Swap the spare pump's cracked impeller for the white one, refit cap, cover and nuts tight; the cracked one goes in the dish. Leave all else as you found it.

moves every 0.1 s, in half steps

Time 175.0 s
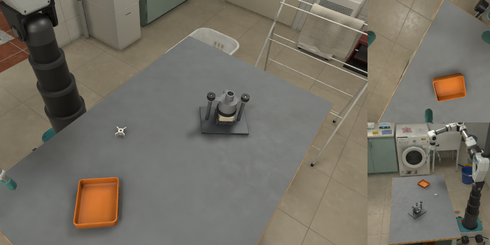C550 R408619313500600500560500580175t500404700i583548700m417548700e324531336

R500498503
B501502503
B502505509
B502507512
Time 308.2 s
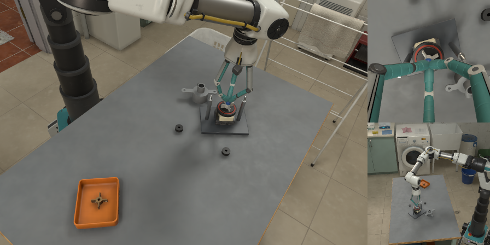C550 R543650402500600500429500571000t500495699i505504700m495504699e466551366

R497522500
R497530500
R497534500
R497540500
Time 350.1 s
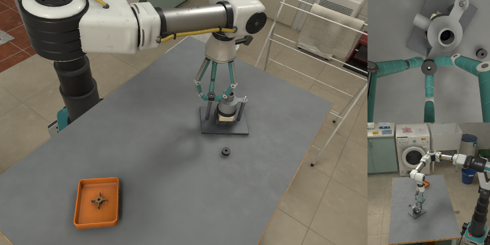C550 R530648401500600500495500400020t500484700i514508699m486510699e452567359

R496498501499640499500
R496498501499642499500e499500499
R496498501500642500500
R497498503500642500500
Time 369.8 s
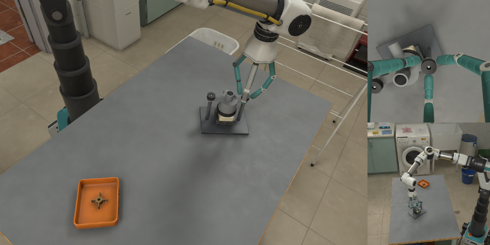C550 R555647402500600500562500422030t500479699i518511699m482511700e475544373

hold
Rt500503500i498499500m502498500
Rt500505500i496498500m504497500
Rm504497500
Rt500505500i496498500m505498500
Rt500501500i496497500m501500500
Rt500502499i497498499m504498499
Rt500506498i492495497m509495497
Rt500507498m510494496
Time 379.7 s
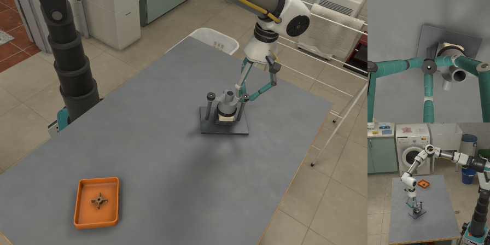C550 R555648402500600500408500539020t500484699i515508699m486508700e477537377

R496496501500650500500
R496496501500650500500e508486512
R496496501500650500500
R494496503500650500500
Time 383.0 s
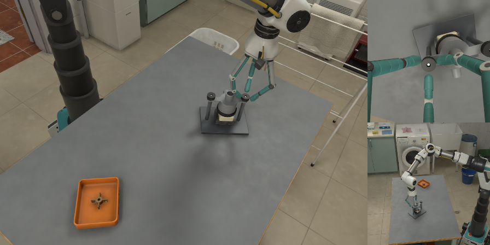C550 R555645402500600500422500562029t500479699i518510699m482510700e477534378

R497498503500360500500
R497498503500360500500
R496496501500358500500
R496496501500358500500
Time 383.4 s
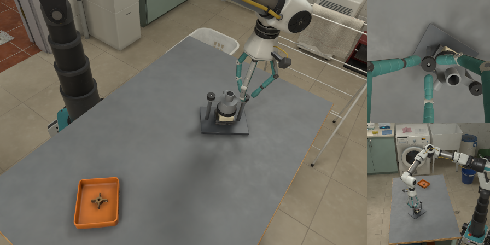C550 R555645402500600500401500489029t500479699i518510699m482510700e476538376

R496496501500358500500
R496498501500360500500e498524491
R497496503500360500500
R497496500500360500500
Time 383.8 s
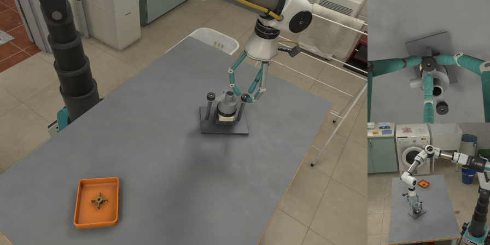C550 R555645402500600500437500423029t500479699i518510699m482510700e475540375

R496496501500360500500
R496496501500360500500
R496498501500360500500
R497496503501358499500e497516494
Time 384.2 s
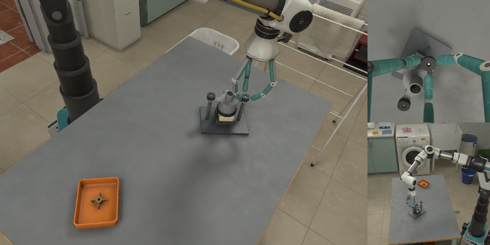C550 R555645402500600500509500400029t500479699i518510699m482510700e475542374

R497502503501374499500
R496512501500404500500
R496514501500438500500
R499510501
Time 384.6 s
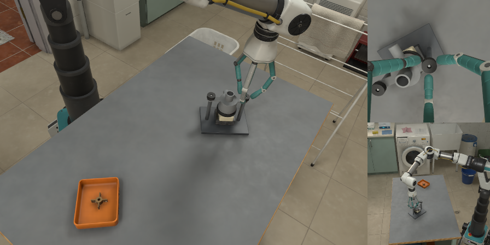C550 R555647402500600500558500418029t500479699i518510699m482510700e475543374

hold
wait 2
R496496501
Rt500502500i498499500m503498500
Rt500504500i496498500m505497500
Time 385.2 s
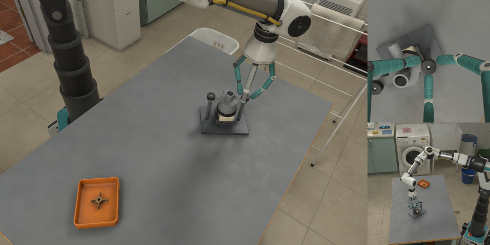C550 R555647402500600500560500420027t500480699i517510699m483510700e475544374

Rt500504500
Rt500504500i496498500m505497499
Rt500504500i500501500m501500499
Rt500503499i496498498m506497498
Rt500506497i490494496m511494496
Rt500508497i487492496m513492496
R497498503500506500500i488493496
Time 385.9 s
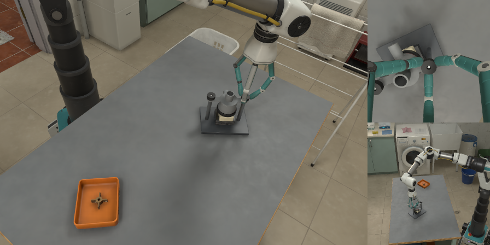C550 R555648402500600500560500420020t500484699i515508699m486508700e475544374

R497496503500544500500i489494497
R496496501500590500500i489495496e501500501
R496496501499626499500
R497498503499642499500
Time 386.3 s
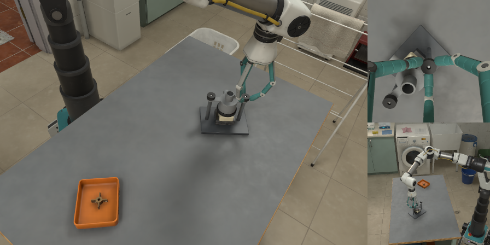C550 R555648402500600500517500401020t500484699i515508699m487508700e475543374

R497496503500646500500e505494506
R497496503500648500500
R497496503500648500500
R496498501500648500500e505494506
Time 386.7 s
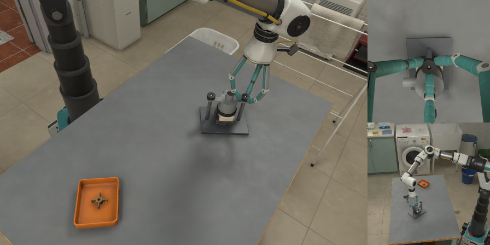C550 R555647402500600500440500420020t500484699i515508699m487509700e476541375

R496498501500648500500
R497498500500650500500i487496496m510492496
R497496500499650499500
R497498500499650499500e507492507
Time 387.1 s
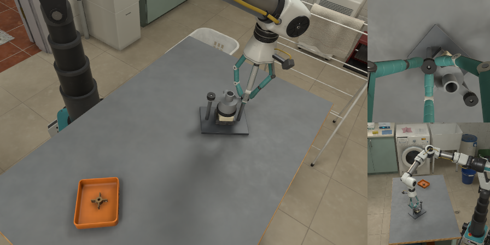C550 R555648402500600500401500490020t500484699i515508699m487508700e477539376

R496496501500648500500
R496496501500648500500
R496496501500648500500
R496498501500650500500
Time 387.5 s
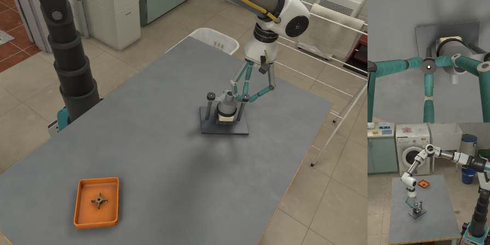C550 R555648402500600500425500566020t500484699i515508699m487508700e477536377

R496498501500650500500
R496498501500650500500
R496498501500648500500i487498496m510490495
R496498501500648500500e511482517
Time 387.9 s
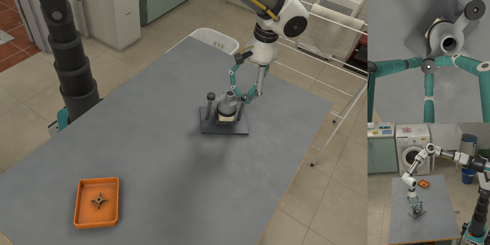C550 R555648402500600500497500600020t500484699i515508699m487508700e479531381

R496496501500648500500
R496496501500650500500
R496496501500650500500
R496496501500642500500e514480525
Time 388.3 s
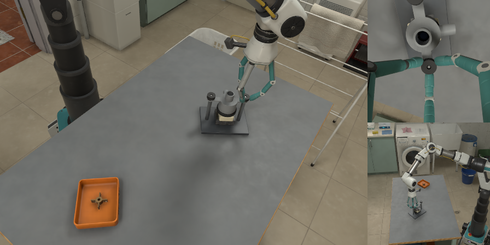C550 R555648401500600500571500570020t500484699i515508699m488509699e480526385

R496496501500604500500m509490496
hold
Ri486499496m507487496
hold
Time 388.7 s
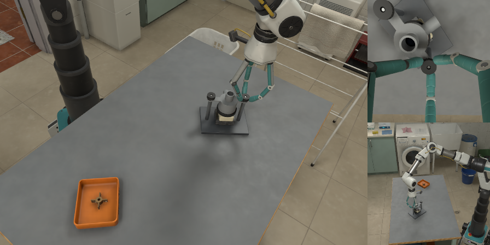C550 R555648402500600500591500542019t500484699i515505699m489511699e481524387

Ri486501497m506485496
hold
Rt500504499i493501498m503492498
Rt500501500i500500499m501500500
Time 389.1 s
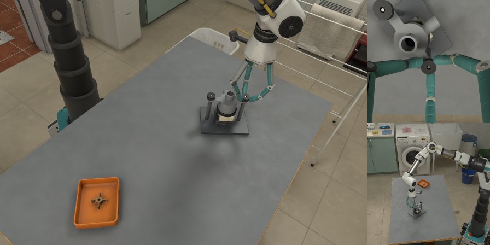C550 R555648402500600500591500542020t500484699i516505699m488511699e481524387

Rt500499500i501501500m499501500
Rt500498500i501501500
Rt500497500i501501500m497500500
R497498503t500497500i502502500m497500500
Rt500495500i504504500m493502500
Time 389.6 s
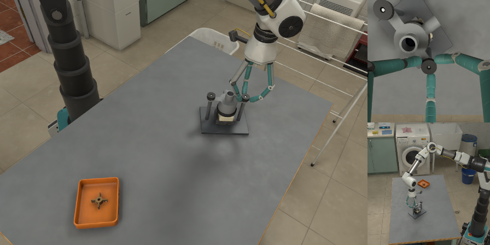C550 R555648401500600500591500541026t500480699i518507699m486512700e481524387

Ri503504500m494501500
Ri502504501m495500500
hold
R496482501m499499500
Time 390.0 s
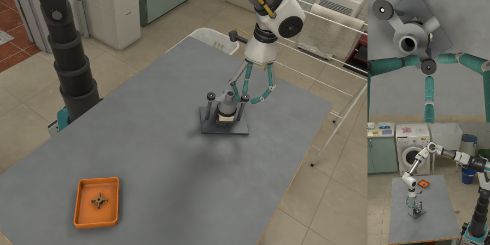C550 R555648402500600500591500541035t500476699i521512700m480513700e481524387

R496458501
R486426505
R467400514t500499501
R448386520
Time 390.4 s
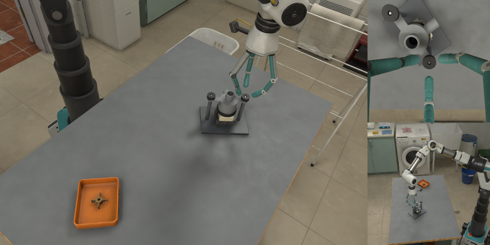C550 R554639402500600500591500541036t500476699i521512700m479512700e478519386

R434386525t500499500
R432398524e431448484
R440416523e441460486
R455440516
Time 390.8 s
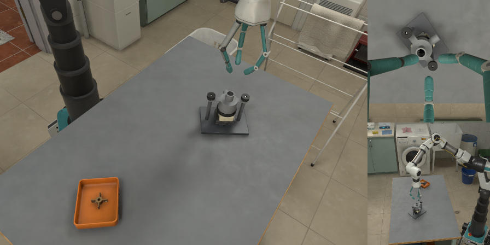C550 R544622406501600500591499541036t500475699i521512700m479512700e466508384

R473466509
hold
R494494503
hold
